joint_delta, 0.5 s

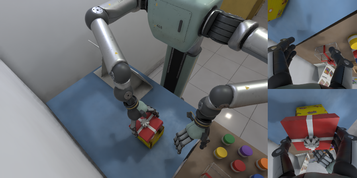R joints 96 -3 -105 72 -55 23 -8, 508 188 147, -15 39 -91, -99 -4 15, 116, tips 0 -70 145, 23 65 147, 0 64 146, -23 64 147. L joints 114 78 -127 131 -70 -27 97, 444 402 122, 35 15 -93, -72 68 -16, 99, tips 0 59 145, 23 -57 147, 0 -58 147, -23 -57 147. Torso joints 727. Base. Camera 746 366 826, -41 -43 -81, -70 72 -3

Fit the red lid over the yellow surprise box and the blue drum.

R477475482466508500486485t500513504i500494501m500493502r500492502 L500500500500500500500514t500509500i500491500m500492500r500491500 B500500500
